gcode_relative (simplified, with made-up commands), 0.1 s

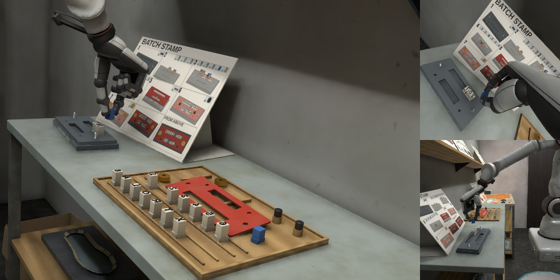R 538 71 101, -5 -2 -100, 95 31 -5, 0, tips 29 50 177, 31 84 179, 7 58 91, -14 54 83, -30 53 77. Base. Camera 16 -1037 388, 58 76 -27, 81 -57 12

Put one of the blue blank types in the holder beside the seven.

G91 G1 X-2.2 Y11.7 Z0.0 A0.0 B-0.1 C-3.3 S0.2
